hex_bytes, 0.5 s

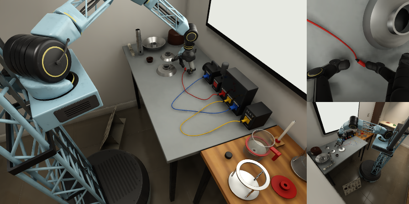R 181 743 1023, -2 99 11, -47 -10 88, 40, tips 0 -33 158, 30 122 159, 0 30 160, -30 124 157. Base. Camera 1562, -4 72 69, 100 6 0

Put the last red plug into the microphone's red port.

8157E18BE80A8027F6CA880083A8038007EF8108007C5801800800800800800800
